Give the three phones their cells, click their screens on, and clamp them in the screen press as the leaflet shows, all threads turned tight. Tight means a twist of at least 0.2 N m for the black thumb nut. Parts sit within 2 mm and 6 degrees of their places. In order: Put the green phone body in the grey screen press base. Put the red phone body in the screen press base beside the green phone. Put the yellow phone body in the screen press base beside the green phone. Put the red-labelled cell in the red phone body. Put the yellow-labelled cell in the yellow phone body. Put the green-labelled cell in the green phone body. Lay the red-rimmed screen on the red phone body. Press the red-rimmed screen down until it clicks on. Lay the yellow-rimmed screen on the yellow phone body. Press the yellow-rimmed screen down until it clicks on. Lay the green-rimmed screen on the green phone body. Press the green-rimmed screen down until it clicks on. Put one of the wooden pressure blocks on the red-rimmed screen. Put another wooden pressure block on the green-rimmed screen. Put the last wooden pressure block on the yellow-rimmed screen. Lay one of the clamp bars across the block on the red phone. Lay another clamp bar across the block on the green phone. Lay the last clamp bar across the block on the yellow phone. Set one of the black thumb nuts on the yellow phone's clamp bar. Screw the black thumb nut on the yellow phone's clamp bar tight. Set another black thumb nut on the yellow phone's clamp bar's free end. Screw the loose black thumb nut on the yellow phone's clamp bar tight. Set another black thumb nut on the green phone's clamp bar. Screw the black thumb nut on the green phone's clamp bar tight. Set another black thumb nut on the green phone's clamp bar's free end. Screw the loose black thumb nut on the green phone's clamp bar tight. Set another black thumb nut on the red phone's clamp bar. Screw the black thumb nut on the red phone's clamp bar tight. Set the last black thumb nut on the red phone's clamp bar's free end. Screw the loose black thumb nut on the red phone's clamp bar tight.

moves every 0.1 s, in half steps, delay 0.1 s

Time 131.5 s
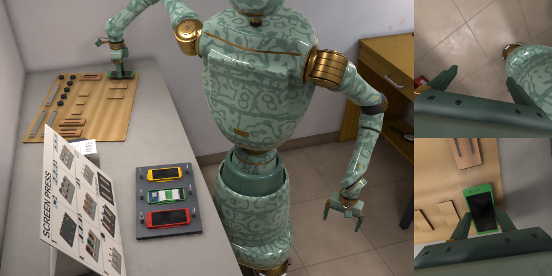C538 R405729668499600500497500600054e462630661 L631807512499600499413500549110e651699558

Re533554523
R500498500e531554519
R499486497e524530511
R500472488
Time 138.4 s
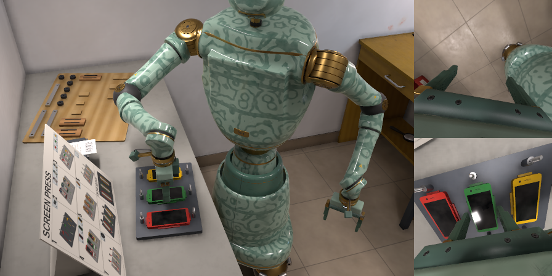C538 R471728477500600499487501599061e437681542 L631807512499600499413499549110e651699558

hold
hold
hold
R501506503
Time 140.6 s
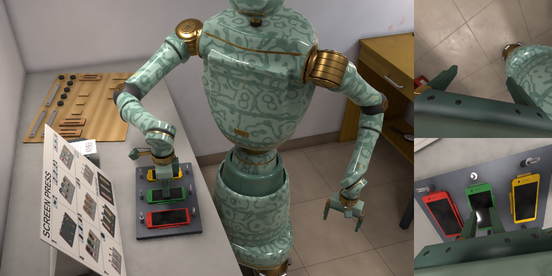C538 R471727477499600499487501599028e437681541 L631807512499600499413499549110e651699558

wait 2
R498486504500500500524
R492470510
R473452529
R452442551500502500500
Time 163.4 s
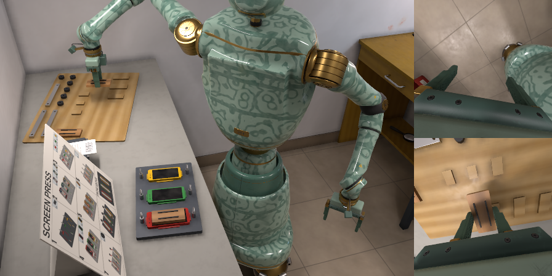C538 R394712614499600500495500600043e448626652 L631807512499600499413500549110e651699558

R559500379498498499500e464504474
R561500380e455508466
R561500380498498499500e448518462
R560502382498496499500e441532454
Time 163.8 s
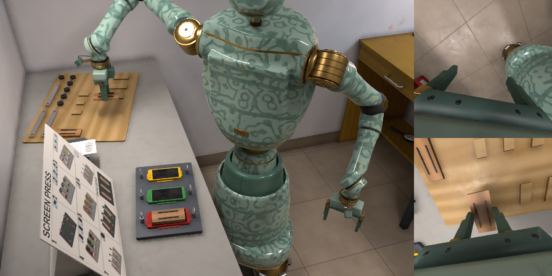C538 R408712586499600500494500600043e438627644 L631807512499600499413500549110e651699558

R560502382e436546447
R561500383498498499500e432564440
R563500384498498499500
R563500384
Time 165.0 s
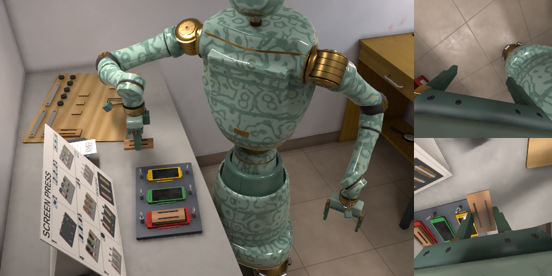C538 R450713512500600500489500599043e417673574 L631807512499600499413500549110e651699558

R567510389e543506380
R569518390498498499500e555518387
R567530393e564526398
R558546406e566536420
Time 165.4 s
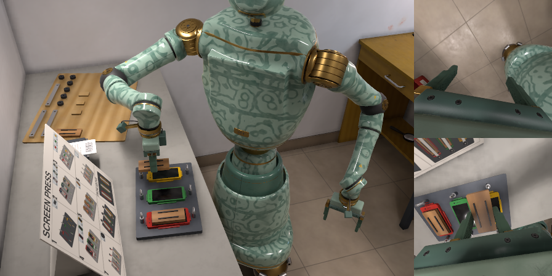C538 R465717488500600500488500599043e429676549 L631807512499600499413500549110e651699558

R545556426e564542446
R525552459496500500500
R509540484
R501524498
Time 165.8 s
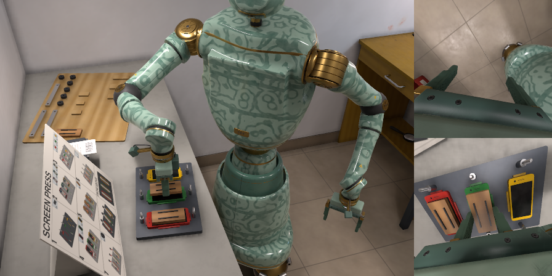C538 R471727478499600499488501599043e438683542 L631807512499600499413499549110e651699558

R499510502
hold
hold
hold
hold
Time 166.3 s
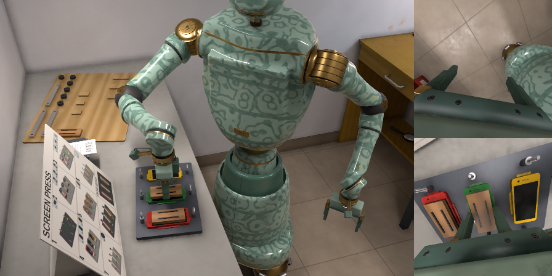C538 R471728478500600498488502599043e438684543 L631807512499600499413499549110e651699558

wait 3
R500502500503498499500
R498506499
R499506497
R500506500
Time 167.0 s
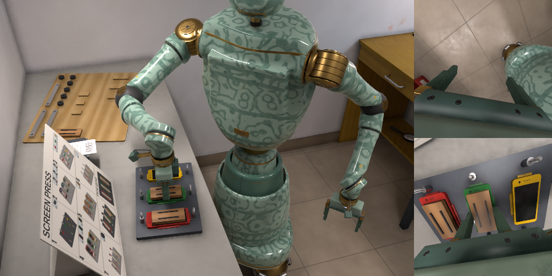C538 R471729478500600500487500599043e439684542 L631807512499600499413499549110e651699558

hold
hold
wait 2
R500500500500500500510
R500500500500500500507
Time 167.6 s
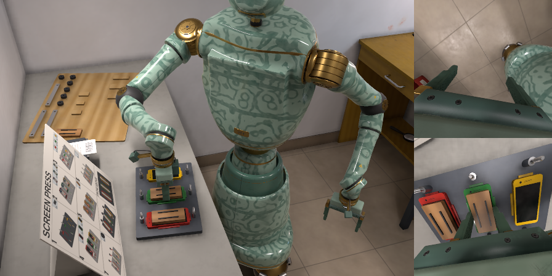C538 R471729477499600499487501599049e439684542 L631807512499600499413499549110e651699558

hold
hold
hold
hold
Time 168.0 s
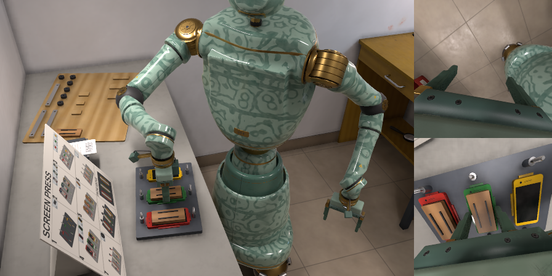C538 R471730477500600499487501599050e439684542 L631807512499600499413499549110e651699558

hold
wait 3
R501486503
R498468504500498500503
R487446511500486500500
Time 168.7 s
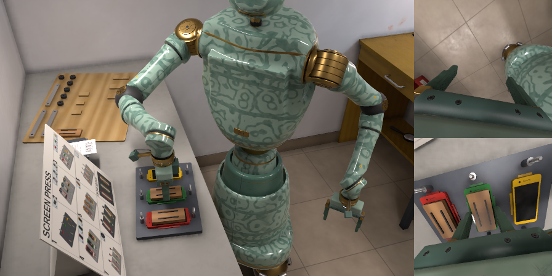C538 R471726478500600499486501599053e438682542 L631807512499600499413499549110e651699558

R470434525500472500500
R446436546500458500500e453470540
R426446564501446498500e446480562
R415460572501438498500e447490576
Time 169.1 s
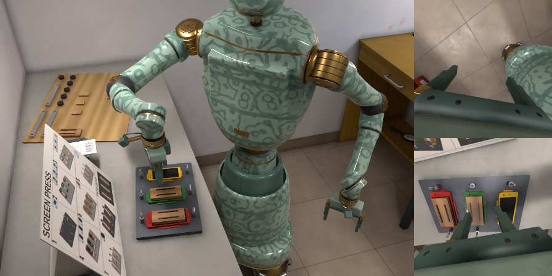C538 R460714486500600499459501591053e428676550 L631807512499600499413499549110e651699558

R411472575502432501500e452498583
R413482576502426501500e463504585
R413488576502424501500
R414490574502422501500e473494588
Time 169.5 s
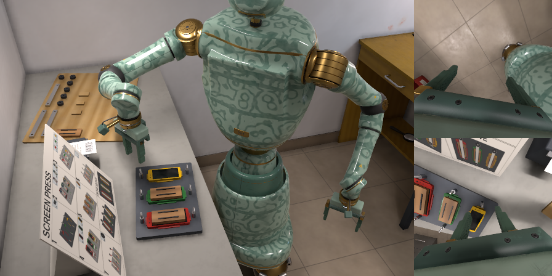C538 R442709502500600499419501558053e420676568 L631807512499600499413499549110e651699558

R415494572502420501500
R416496570502420501500e484494584
R418500571502420501500e488494580
R419500570500420500500e496500575
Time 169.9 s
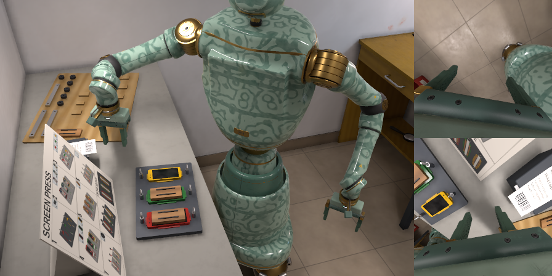C538 R424708517500600499400500503053e416675586 L631807512499600499413499549110e651699558

R419502570500418500500
R419502570502420501500e502496567
R418504571501420503500e504494564
R416508570499420502500e509504555
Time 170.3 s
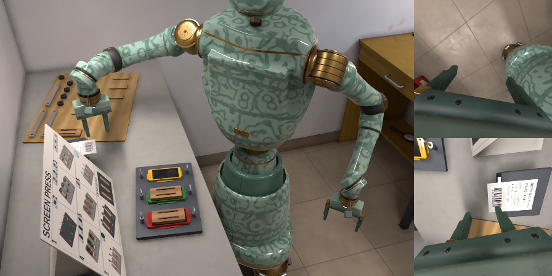C538 R409708530501600500411501454053e416675597 L631807512499600499413499549110e651699558

R415512572500422500500
R415516572502424501500e512508541
R413520571501426503500
R415530572501430503500e514522524
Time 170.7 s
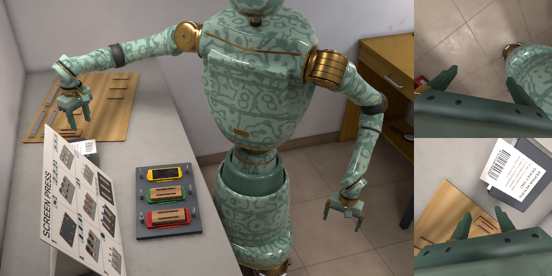C538 R391711545501600500450500413053e418676608 L631807512499600499413499549110e651699558

R416544570499436502500e517534511
R429560559499446502500
R448570545501458503500
R473562524501472503500
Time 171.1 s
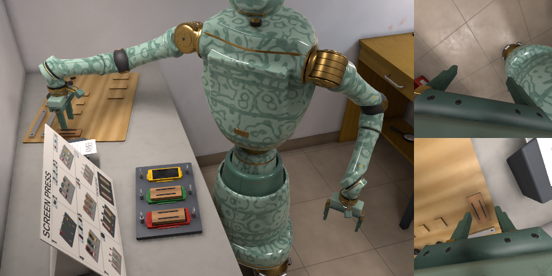C538 R373723559501600499495499400053e423686609 L631807512499600499413500549110e651699558

R491544509502486501500
R500522500502494501500
hold
hold
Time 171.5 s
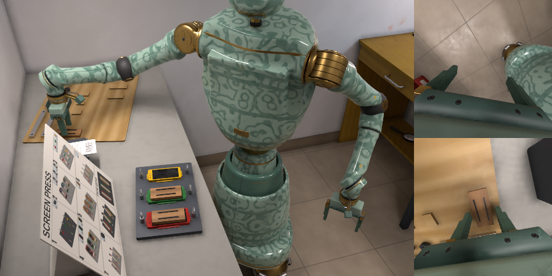C538 R372729560501600500502500400053e425690607 L631807512499600499413500549110e651699558

R500500500
hold
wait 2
R501508503
R501518507501500503500
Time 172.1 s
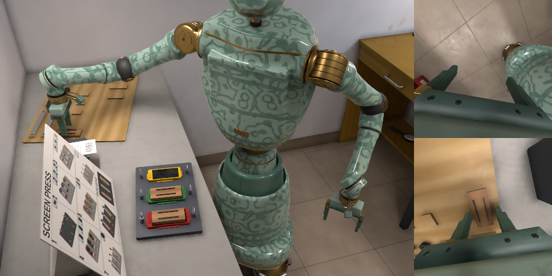C538 R372730560500600500502500400053e425691607 L631807512499600499413499549110e651699558

R501524507
R501522503
hold
R500504500
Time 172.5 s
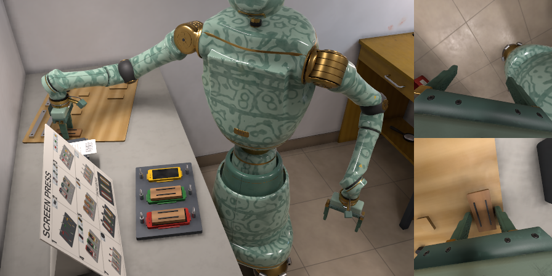C538 R372734561499600500502500400053e427693607 L631807512499600499413500549110e651699558

hold
R502500501500502500487
hold
R500498500500500500500
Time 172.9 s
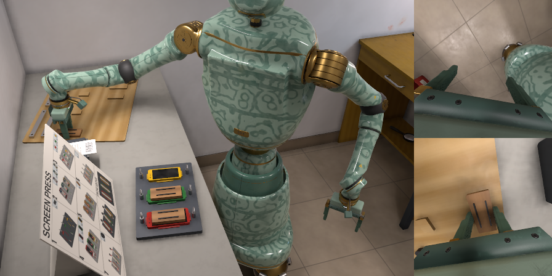C538 R372734561499600500501500400043e427694607 L631807512499600499413500549110e651699558

hold
R500496500500500500496e501502494
R500490500
R500484500
R500482500
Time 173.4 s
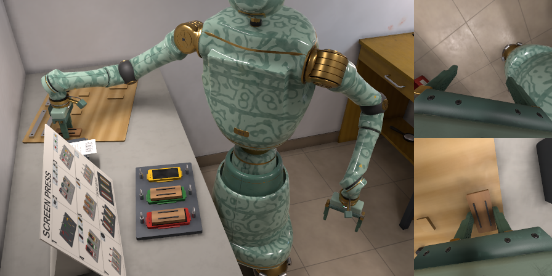C538 R372733561499600500501500400043e427693607 L631807512499600499413500549110e651699558

R500484500
hold
hold
hold
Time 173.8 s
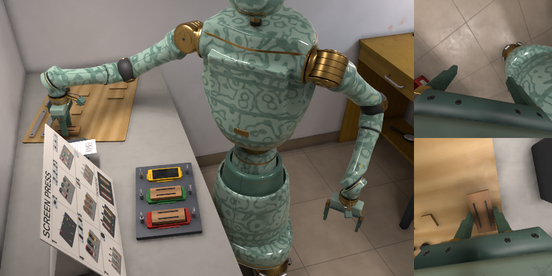C538 R372730561499600500501500400043e426692607 L631807512499600499413500549110e651699558

R503484499
R509466496
R527442483500498500500
R549430468
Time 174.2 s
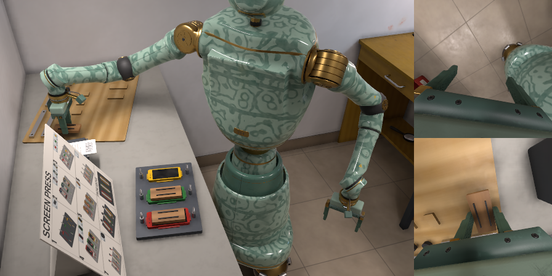C538 R373727561499600500501500400043e425690608 L631807512499600499413500549110e651699558

R576432453498496499500
R597446439499496497500e481454510
R610462432e482466495
R613474432499496497500e485478481
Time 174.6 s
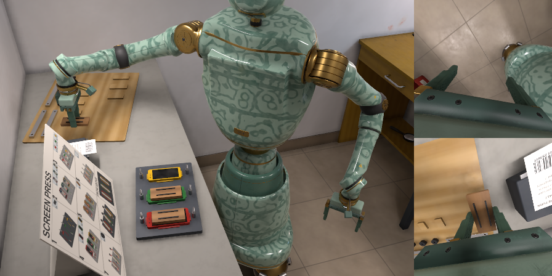C538 R387714551498600500504500400043e421679613 L631807512499600499413500549110e651699558

R615484431e487490466
R613490430499496497500e488500450
R613494427499496497500e490510435
R614496425496496498500
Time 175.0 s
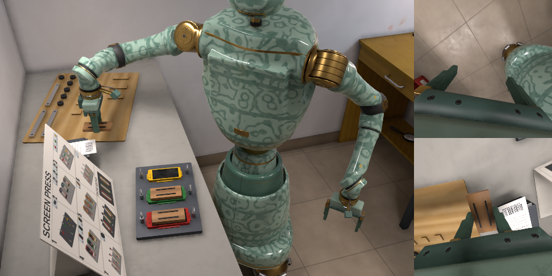C538 R411710537498600501506501400043e418676606 L631807512499600499413500549110e651699558

R615502426498496499500e493506417
R614504428498494499500
R614508428
R614514428498496499500
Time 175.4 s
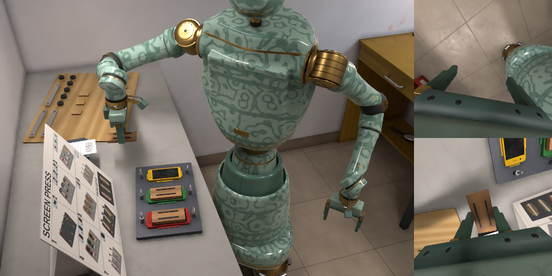C538 R435711522499600500509500400043e417678588 L631807512499600499413500549110e651699558

R612524429498496499500
R608536431498496499500
R591554442
R570564456498498499500
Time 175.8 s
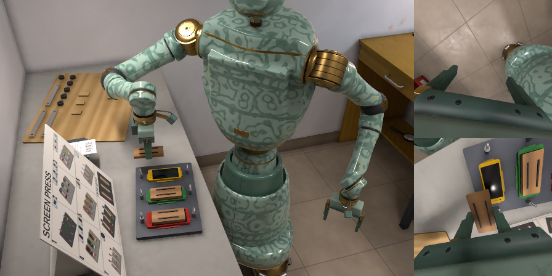C538 R461717506499600500512500401043e425685563 L631807512499600499413500549110e651699558

R541558475
R517542489
R505522496
R501508498
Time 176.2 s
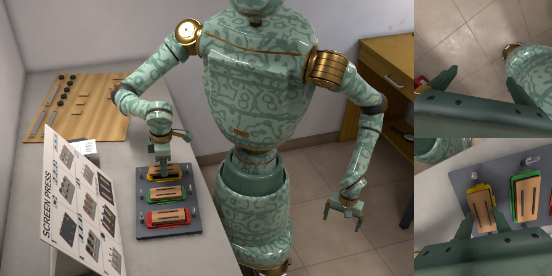C538 R468728501499600500513500401043e431692561 L631807512499600499413499549110e651699558

hold
hold
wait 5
R500504500
R500506500
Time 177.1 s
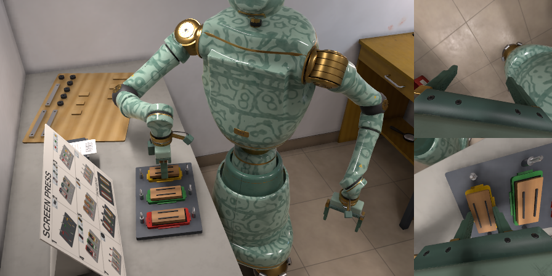C538 R468729501499600499513499401043e431693561 L631807512499600499413499549110e651699558

R500504500
hold
R500500500
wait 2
R500500500500500500510
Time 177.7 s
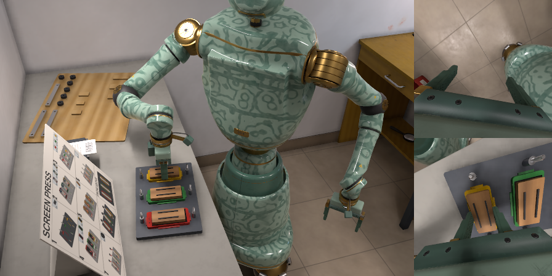C538 R468730501499600499513499401043e432694561 L631807512499600499413499549110e651699558

R500500500500500500507
hold
hold
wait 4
R500484500
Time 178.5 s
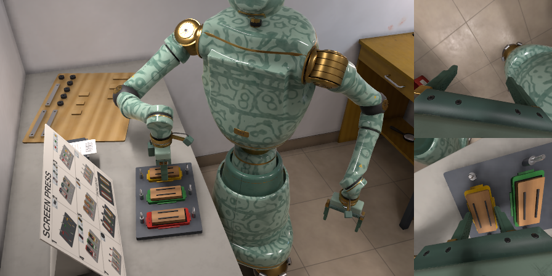C538 R468730501499600499513499401050e432694561 L631807512499600499413499549110e651699558

R496466503500502500476
R482448513500508500500
R462438525500514500500
R433442543500522500500e451448553
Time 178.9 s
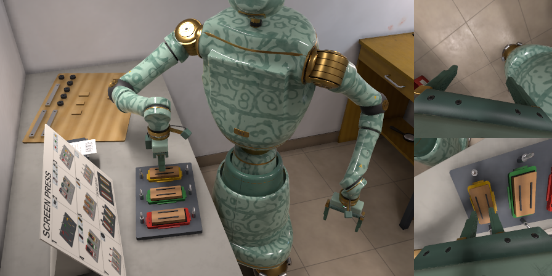C538 R465722503499600499509499400026e428688561 L631807512499600499413499549110e651699558

R407452561500530500500e451454585
R395466571501538498500e458460602
R392476573503542499500e467462607
R392486573502544501500
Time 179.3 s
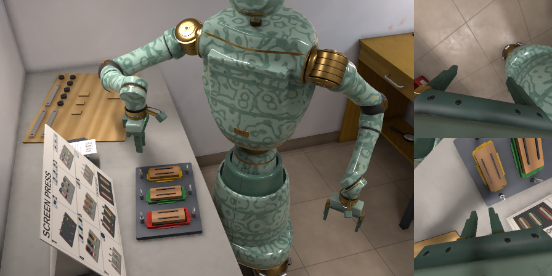C538 R446713515499600499485499401026e418678577 L631807512499600499413499549110e651699558

R391488570502546501500
R391492570500548500500
R390494572500550500500
R392496573502552501500
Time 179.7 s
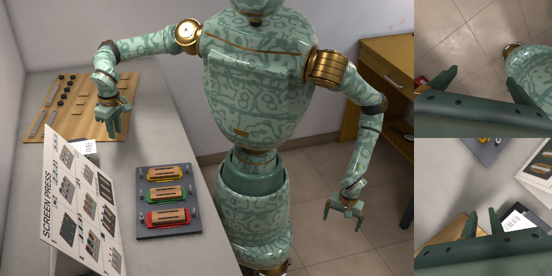C538 R422710530499600499453499412026e415669599 L631807512499600499413499549110e651699558

R393498571502552501500
R392500569500552500500
R392502569500552500500
R391504570500550500500
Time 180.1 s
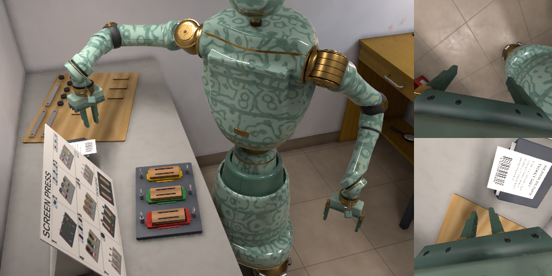C538 R396710547500600500420500440026e417657617 L631807512499600499413499549110e651699558

R391506570502548501500
R391508570502546501500
R393512571500544500500
R391518570499542502500
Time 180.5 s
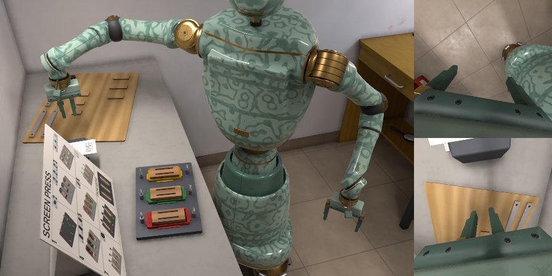C538 R373712562501600500404501471026e417655619 L631807512499600499413499549110e651699558

R393526567501538503500
R404540559501530503500
R421552548501524503500
R452550529502516501500
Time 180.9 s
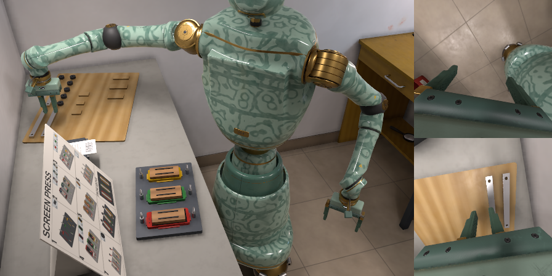C538 R352720576500600500400500495026e416662611 L631807512499600499413499549110e651699558

R483540511502508501500
R498522499
R501508498
hold
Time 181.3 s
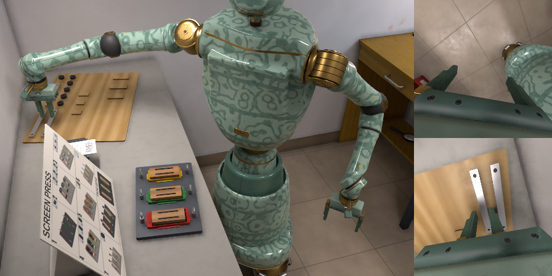C538 R350725577500600500400500499026e415665608 L631807512499600499413500549110e651699558

hold
hold
hold
R500506500
R500516500
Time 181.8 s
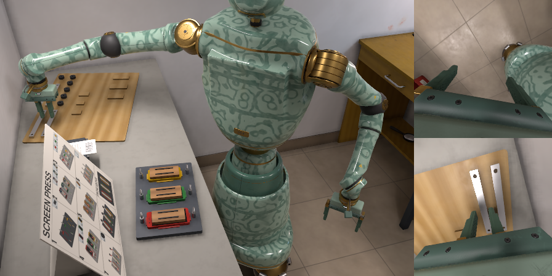C538 R350725577500600500400500498026e415665608 L631807512499600499413500549110e651699558

R500528500
R500534500499500502500
R500528500
R500518500
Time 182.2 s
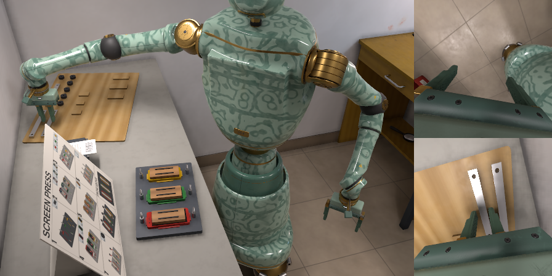C538 R350731577500600500400500498026e416667607 L631807512499600499413499549110e651699558

R500508500
hold
hold
R500498500500500500486
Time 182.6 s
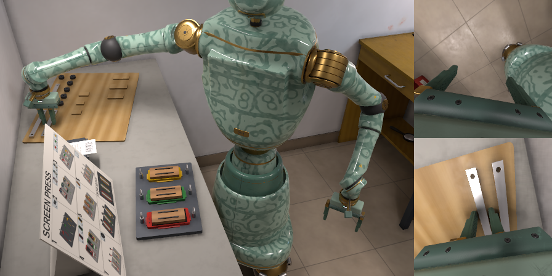C538 R350733577499600500400499498026e416668606 L631807512499600499413500549110e651699558

hold
R501500498
hold
R500498500500500500493
R500494500
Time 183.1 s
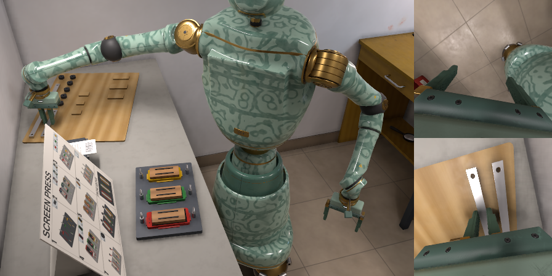C538 R350733577499600500400499498017e416668606 L631807512499600499413500549110e651699558

R500486500500500500504
R500482500
R500482500
R502488501
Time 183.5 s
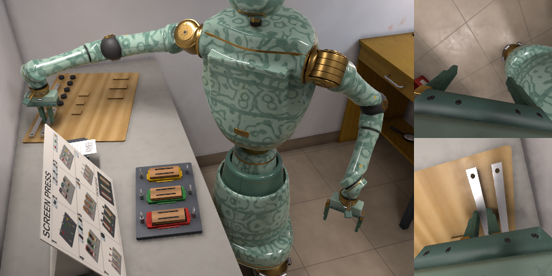C538 R350730577499600500400499498017e416667607 L631807512499600499413500549110e651699558

hold
hold
hold
R500484500
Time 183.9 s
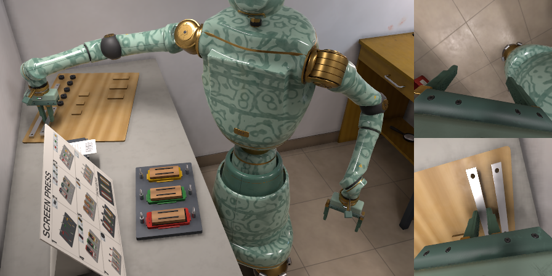C538 R350730577499600500400499498017e416667607 L631807512499600499413500549110e651699558

R504466497500504500500
R520440488500508500500
R540424476500512500500
R566422463500518500500
